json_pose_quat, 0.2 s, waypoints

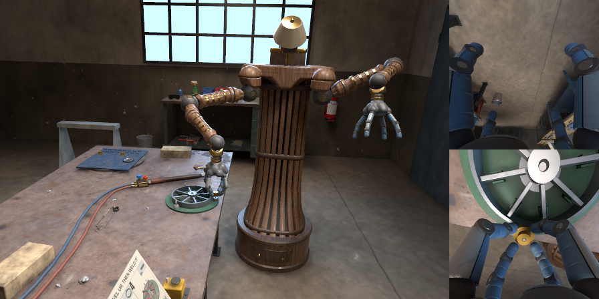R 689 -333 815, 0 -1 -100, -90 44 0, 43, tips 0 -32 179, 32 0 179, 0 31 179, -31 0 179. L 551 480 1163, 32 4 -95, -75 61 -23, 195, tips 0 110 179, 110 0 179, 0 -110 179, -110 0 179. Base. Camera 2228 -8 1571, -94 -17 -31, -19 98 3
{"right": {"position": [0.689, -0.333, 0.815], "rotation": [0.002, 0.529, -0.848, 0.002], "gripper": 0.043, "thumb": [0.000, -0.032, 0.179], "index": [0.032, 0.000, 0.179], "middle": [0.000, 0.031, 0.179], "ring": [-0.031, 0.000, 0.179]}, "left": {"position": [0.551, 0.480, 1.163], "rotation": [0.155, -0.436, 0.885, -0.053], "gripper": 0.195, "thumb": [0.000, 0.110, 0.179], "index": [0.110, 0.000, 0.179], "middle": [0.000, -0.110, 0.179], "ring": [-0.110, 0.000, 0.179]}, "base": [0.000, 0.000, 0.000]}

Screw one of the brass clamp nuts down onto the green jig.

{"right": {"rotation": [-0.002, 0.689, -0.724, 0.001], "gripper": 0.044, "thumb": [0.000, -0.031, 0.179], "middle": [0.000, 0.032, 0.179], "ring": [-0.032, 0.000, 0.179]}, "left": {"position": [0.551, 0.480, 1.162], "rotation": [0.156, -0.436, 0.885, -0.051]}}
